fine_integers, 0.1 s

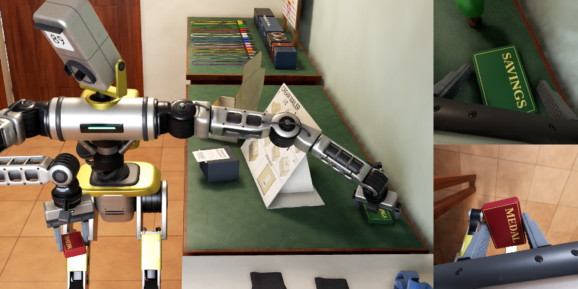R 372 -50 107, 0 0 -100, 34 -94 0, 51. L 102 829 17, -52 35 -78, 55 83 0, 110. Base. Camera 1454 223 915, -89 6 -44, 6 100 3
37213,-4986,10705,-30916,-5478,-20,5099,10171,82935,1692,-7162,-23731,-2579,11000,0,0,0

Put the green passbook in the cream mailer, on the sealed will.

37208,-4989,10727,-30916,-5478,-20,4249,10192,82912,1728,-7183,-23737,-2573,11000,-1,0,1
